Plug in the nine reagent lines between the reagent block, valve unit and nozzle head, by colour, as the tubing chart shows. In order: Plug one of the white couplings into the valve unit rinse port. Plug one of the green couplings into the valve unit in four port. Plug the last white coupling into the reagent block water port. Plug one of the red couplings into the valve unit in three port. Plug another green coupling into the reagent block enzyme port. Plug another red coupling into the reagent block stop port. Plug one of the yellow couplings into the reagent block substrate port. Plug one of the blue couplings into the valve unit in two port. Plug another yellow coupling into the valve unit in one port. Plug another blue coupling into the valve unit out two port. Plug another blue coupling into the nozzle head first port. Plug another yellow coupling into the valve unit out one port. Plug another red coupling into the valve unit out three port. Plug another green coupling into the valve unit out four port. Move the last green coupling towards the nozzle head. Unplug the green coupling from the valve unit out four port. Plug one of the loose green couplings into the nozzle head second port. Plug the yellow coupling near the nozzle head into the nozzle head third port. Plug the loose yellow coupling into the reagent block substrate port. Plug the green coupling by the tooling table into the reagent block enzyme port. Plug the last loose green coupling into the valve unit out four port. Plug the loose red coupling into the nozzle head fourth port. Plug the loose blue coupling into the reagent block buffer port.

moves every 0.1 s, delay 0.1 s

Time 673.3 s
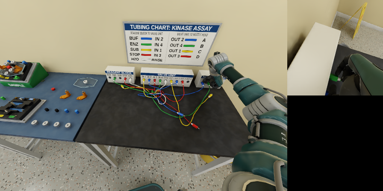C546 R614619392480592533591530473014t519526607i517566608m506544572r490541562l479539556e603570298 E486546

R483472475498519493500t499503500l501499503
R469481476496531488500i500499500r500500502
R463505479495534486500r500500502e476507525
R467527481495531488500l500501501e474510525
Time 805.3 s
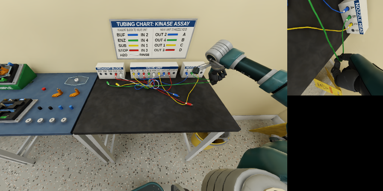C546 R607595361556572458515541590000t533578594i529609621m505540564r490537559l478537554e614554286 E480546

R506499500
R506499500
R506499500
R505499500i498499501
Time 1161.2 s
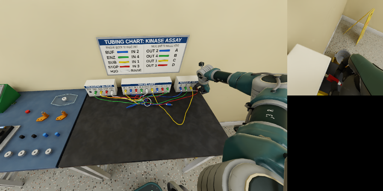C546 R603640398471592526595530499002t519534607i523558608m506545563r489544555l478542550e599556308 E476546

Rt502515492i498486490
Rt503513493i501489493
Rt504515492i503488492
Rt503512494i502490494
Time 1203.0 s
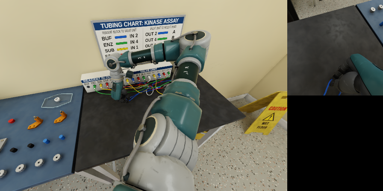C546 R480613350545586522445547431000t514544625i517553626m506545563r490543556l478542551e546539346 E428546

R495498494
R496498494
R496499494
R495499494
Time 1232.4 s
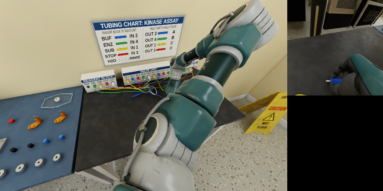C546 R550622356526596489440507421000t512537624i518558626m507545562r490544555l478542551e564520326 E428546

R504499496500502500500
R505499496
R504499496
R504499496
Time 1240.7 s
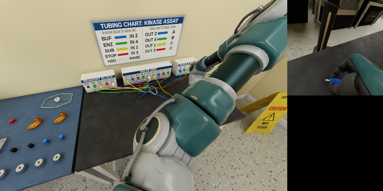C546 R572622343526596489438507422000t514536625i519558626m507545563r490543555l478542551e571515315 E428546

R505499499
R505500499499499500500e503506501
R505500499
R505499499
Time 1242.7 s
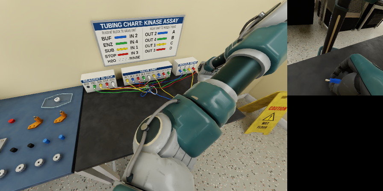C546 R585622342526596489442506419000t514536625i519558626m507545563r490543555l478542551e573518314 E428546

R505499499
R505499499499499500500
R505500499
R504500500
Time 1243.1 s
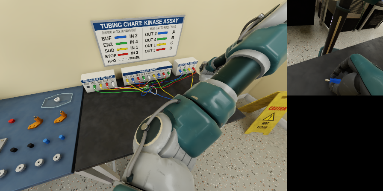C546 R587622342526596488443505418000t514536625i519558626m507545563r490543555l478542551e573518314 E428546

R505499500
R505499499500499500500
R505500498
R504500499
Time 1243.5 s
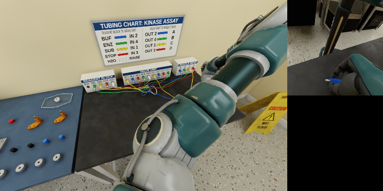C546 R590622342526596488443505418000t514536625i519558626m507545563r490543555l478542551e574519314 E428546

R504499500t504519493i500481492
R505499499500499499500
R505499499
R505499499500499500500
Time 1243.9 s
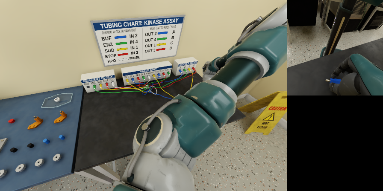C546 R592622342526596488444505417000t513536625i519558626m507545563r490543555l478542551e574519315 E428546

R505500499
R505500499
R505499499e503506500
R504499499500499500500e503506500
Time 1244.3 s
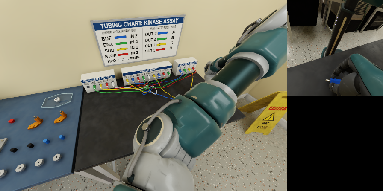C546 R595622342526596488444505417000t513536625i519558626m507545563r490543555l478542551e575520314 E428546

R505499499
R505499499
R505500499
R504500499499499499500
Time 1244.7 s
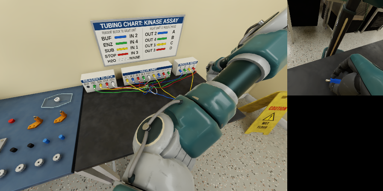C546 R597621342526596489445505417000t513536625i518558626m507545563r490543555l478542551e576521314 E428546

R504499499
R505499499500499500500
R505499499
R505499499
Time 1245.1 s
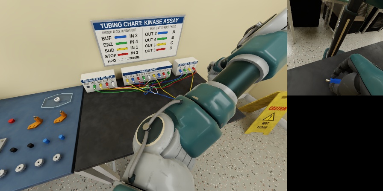C546 R600621342526596488446504416000t513536625i518558626m507545563r490543555l478542551e576522314 E428546

R505500499
R505500499500499500500
R505499499
R505499499
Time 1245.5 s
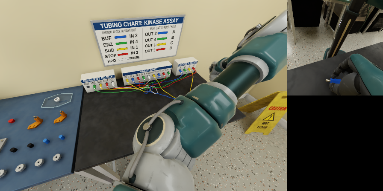C546 R602621342526596489447504415000t513537625i518558626m507545563r490543555l478542551e576523314 E428546

R505499499500499499500
R505499499
R505499499
R505500499
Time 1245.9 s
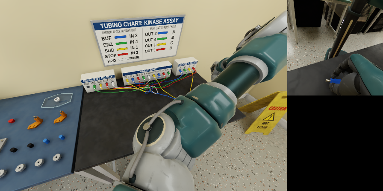C546 R605621342527596489448505415000t513537625i518558626m507545563r490543555l478542551e576523314 E428546

R505500499499499500500
R505499499t505522491i501478490
R505499499t505519493i501481492
R505499499t505522491i500478490
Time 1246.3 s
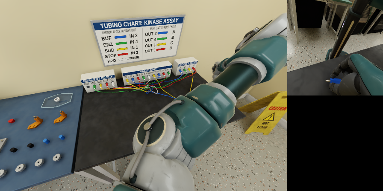C546 R607621342527596488448504414000t512537624i521557626m507545563r490543555l478542551e577525315 E428546

R505499499t507526489i499474487
R505500499500499500500t509530487i503471485
R505500498t510533484i505468482
R505499498t511537481i506465479
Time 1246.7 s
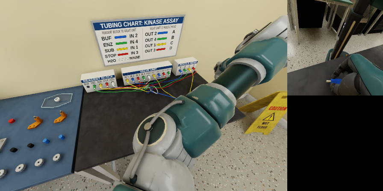C546 R610621342527596488449504414000t511537624i516557626m507545563r490543555l478542551e577526315 E428546

R504499499t511538479i508464478
hold
hold
hold
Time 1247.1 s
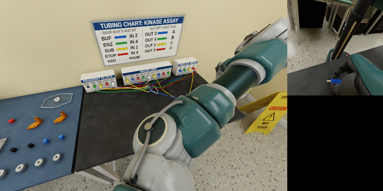C546 R611621342527596488449504414000t510537624i516557625m507545563r490543555l478542551e577526315 E428546

hold
hold
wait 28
R501500499500499500500
R503500498
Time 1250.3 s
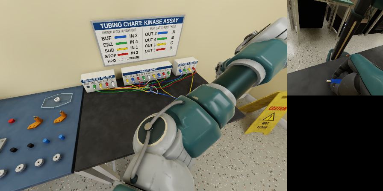C546 R611621342527596488449504414000t510537624i516557625m507545563r490543555l478542551e577526315 E428546

R504500498
R504499498
R504499498500499499500
R504500498
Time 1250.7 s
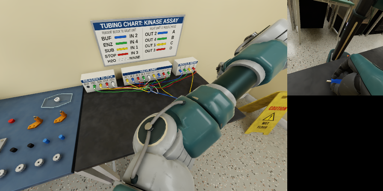C546 R613622342527596489450504413000t510537624i516557625m507545563r490543555l478542551e578527315 E428546

R504500498500499500500
R504500498
R504500498
R505500498
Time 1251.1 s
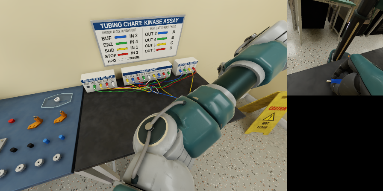C546 R615622341527596489451503413000t510537624i516557625m507545563r490543555l478542551e578528315 E428546

R505499498500499499500
R505499498
R504500498
R504500498500499500500
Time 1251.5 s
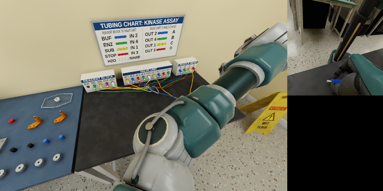C546 R617622341527596489452504413000t510537624i516557625m507545563r490543555l478542551e578528315 E428546

R505500498
R505499498
R497499499
hold
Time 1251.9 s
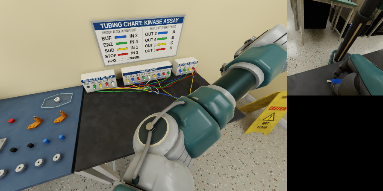C546 R618622341527596489452503412000t510537624i516557625m507545563r490543555l478542551e578529315 E428546

R497499499
hold
hold
hold
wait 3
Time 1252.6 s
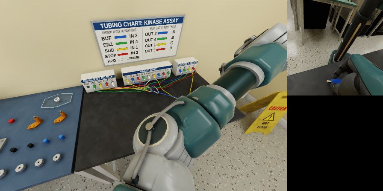C546 R617622341527596489452503412000t510537624i516557625m507545563r490543555l478542551e578528315 E428546

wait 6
Rt513537480
hold
hold
hold
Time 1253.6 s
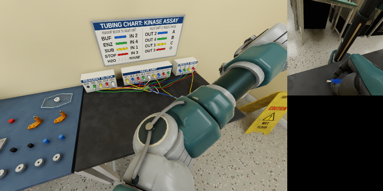C546 R617622341527596489452503412000t510537624i516557625m507545563r490543555l478542551e578528315 E428546

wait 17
R500500499
R502500499
R503500498
R503500498
R503500498
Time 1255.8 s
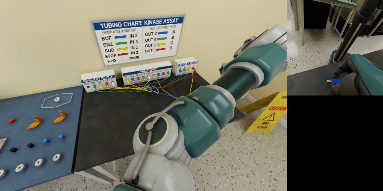C546 R618622341527596489452503412000t510537624i516557625m507545563r490543555l478542551e579529315 E428546

R503500498500499499500
R503500498
R503500498
R503500498
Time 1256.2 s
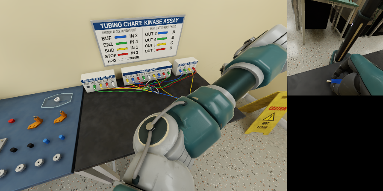C546 R619622341528596489453504412000t510537624i516557625m507545563r490543555l478542551e579530315 E428546

R503500498
R504500498
R504500498t514538480
R504499498
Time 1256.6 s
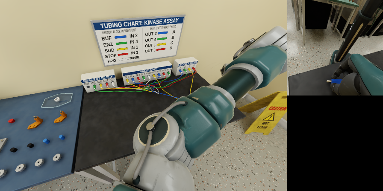C546 R620623341527596489453503412000t510537624i516557625m507545563r490543555l478542551e579531315 E428546

R498499499
hold
hold
hold
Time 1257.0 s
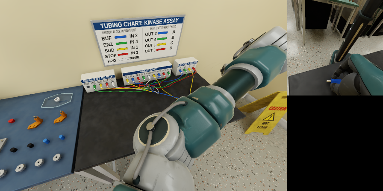C546 R620623341527596489453503412000t511537624i516557625m507545563r490543555l478542551e579530315 E428546

hold
hold
hold
hold
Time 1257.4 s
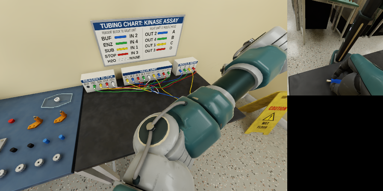C546 R620623341527596489453503412000t511537624i516557625m507545563r490543555l478542551e579530315 E428546

hold
hold
hold
hold
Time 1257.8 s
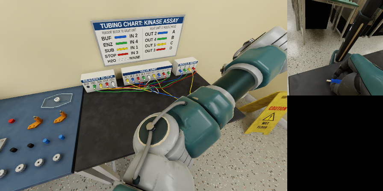C546 R620623341527596489453503412000t512537624i516557625m507545563r490543555l478542551e579530315 E428546

R492499500501499500500
R483501502
R480502503500499500500
R481502503t509535482i507466481
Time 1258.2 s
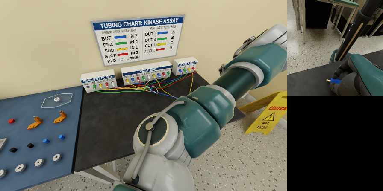C546 R616623342528596490454504411000t513537624i516557625m507545563r490543555l478542551e577528316 E428546

R488501502t507528488i506473487m500500499l501500499
Rt504520493i503480492
Rt504519493i504482492
Rt503520493
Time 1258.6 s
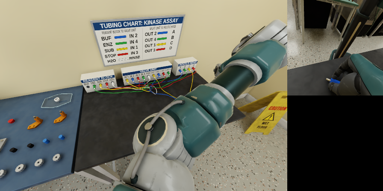C546 R612624343528596490454504411001t515535625i516557626m507545562r490543555l478542550e577527316 E428546

Rl500500501
hold
hold
R498498499
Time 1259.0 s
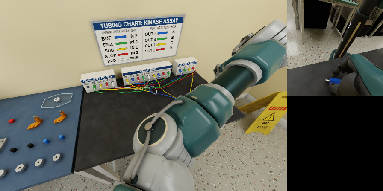C546 R612624343527596490454504411000t514536625i521557625m507545562r490543555l478542551e577527316 E428546

hold
R498499499
hold
hold
R499500500
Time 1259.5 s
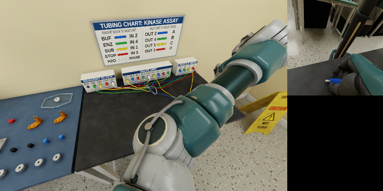C546 R612624343527596490454504411000t513536625i521557625m507545562r490543555l478542551e577527316 E428546

R499502500
R498504500
R498503500
R498502499t506520493i498481492m500500501
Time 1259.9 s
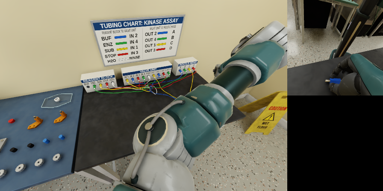C546 R612625343527596490454504411000t514536625i521557625m507545562r490543555l478542551e577528317 E428546

R499499499t507524491i499478490
hold
Rt505524491i504478491
hold
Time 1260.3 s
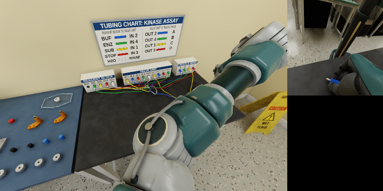C546 R612625343527596490454504411001t516536625i516558625m507545563r490543555l478542551e577528317 E428546

R498499499
Rt502523491i503477490
Rt501513496i501487495
Rt500502499i500498499
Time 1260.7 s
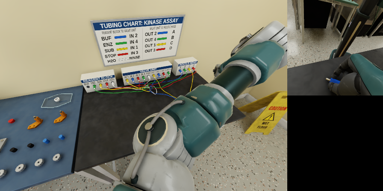C546 R612625343527596490454504411001t515536625i517558626m507545563r490543555l478542551e577528317 E428546

Rt501499500i500501500
Rt501499500i501501500
Rt501499500i500502500
Rt500498500i500502500
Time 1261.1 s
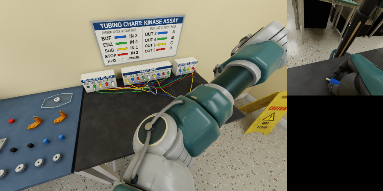C546 R612625343527596490454504411004t516534625i517560626m507545563r490543555l478542551e577528317 E428546

Rt500494499i499506499m500499503r500498502l501499502
Rt499495499i498506499m500499506r500499503l500499502
Rt499497500i498503500r500498507l501498505
Ri499500500m499500506r500498506l501497504
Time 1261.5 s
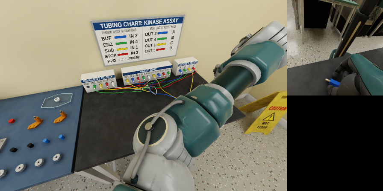C546 R612625343527596490454504411011t515528624i515566625m507544568r490542559l478541553e577528317 E428546

Rt500501500i500498500m499500502r500499502l501498505
Ri500498500m500500502r500500502l500499504
Rm500500502r500500502
Rr500499503
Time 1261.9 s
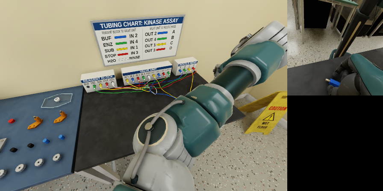C546 R612625343527596490454504411010t515529624i515565625m506544571r490540563l478539559e577528317 E428546

Rm500500502r500500502
Rm500500502r500500502
Rm500500502
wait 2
R498493499
R497486500
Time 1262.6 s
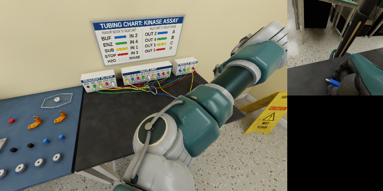C546 R612625343527596490454504411009t515530624i515564625m506544574r490540566l478539559e577527317 E428546

R491485504500501499500
R483489509500502498500
R476494513500503498500
R474497514501503498500
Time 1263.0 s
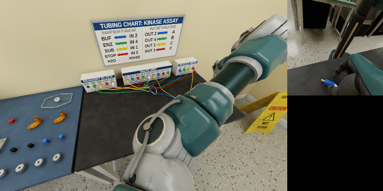C546 R607619346529595489453505412009t515530624i515564625m506544574r490540566l478539559e574524318 E428546

R476498513501503499500
R481497510501503499500
R489498505
hold
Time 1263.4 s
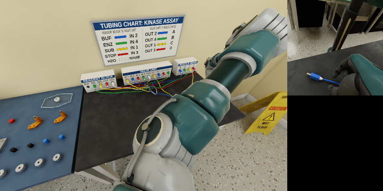C546 R599619351530595489449506414009t515530624i515564625m506544574r490540566l478539559e571522320 E428546

hold
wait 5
Rt500498500i500502500
Rt500490502i499512502
Rt500476502i499527502
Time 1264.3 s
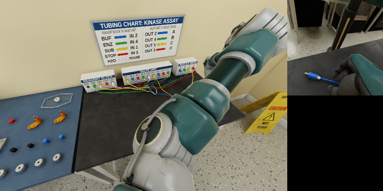C546 R599619351530595489449506414014t515527625i515568626m506544574r490540566l478539559e571522320 E428546

Rt500467500i500535499
Rt500469497i501528496
hold
hold
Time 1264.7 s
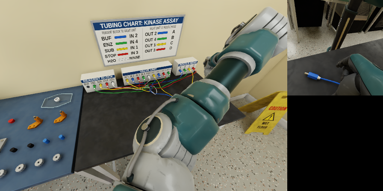C546 R599619351530595489449506414068t515491624i515604624m506544574r490540566l478539559e571522320 E428546

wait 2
Rt500509501i500495501
Rt500515501i500489501
Rt500514499i500489501
Rt500511494i500488496
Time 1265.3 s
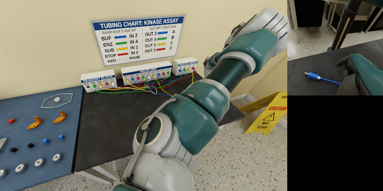C546 R599619351530595489449506414055t515500624i515597625m506544574r490540566l478539559e571522320 E428546

Rt500511486i500487487
Rt501510484i501486483
Rt501509488i501490487
Rt501511495i501490495
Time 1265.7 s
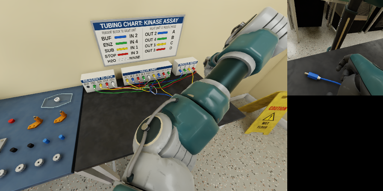C546 R599619351530595489449506414032t516514610i516578610m506544574r490540566l478539559e571522320 E428546

Rt501510498i501490499
Rt501508500i501494500
Rt500503498i501496498m500500499r500500499l501501499
Rt499495500i500498500m500500501r499500500l501500500
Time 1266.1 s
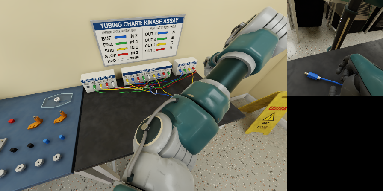C546 R599619351530595489449506414016t517525606i517569608m506544574r490540566l478539559e571522320 E428546

Rt500499500i500496500r499500500
Rt500502501i500497501m500500501r500500501
Rt501504500
Rt501505500
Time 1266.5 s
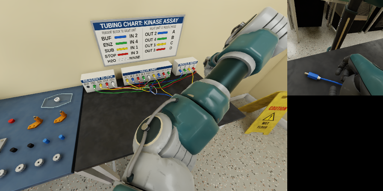C546 R599619351530595489449506414014t517525607i518565608m506544575r490540566l479539559e571522320 E428546

Rt501506498i501494498m500500499r500500499l500500499
Rt501512495i502488494m500500497r500500497l500500498
Rt500499500i499500500m499500500r500501500l500501500
Rt500497502i499506502m500500501r500500501l500500501
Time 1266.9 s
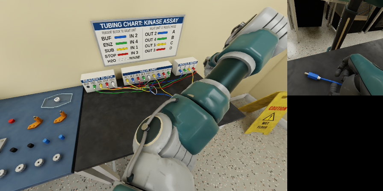C546 R599619351530595489449506414001t518534603i519557604m506543573r490540565l479539558e571522320 E428546

hold
hold
hold
R508503494500498500500
